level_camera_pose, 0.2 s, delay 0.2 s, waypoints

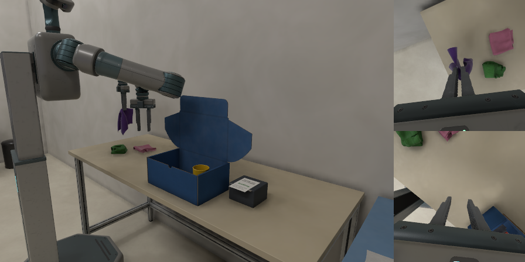R -294 316 1415, 0 100 0, 99 0 -12, 45. L -526 269 1883, 0 100 0, 57 0 -82, 9. Base. Camera 528, 0 23 97, 100 0 0
R427579604500600500599500488045 L368567721500600500557500418009 B500500500

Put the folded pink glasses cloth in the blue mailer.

R422581614500600500600500501045 L368567721500600500557500418007
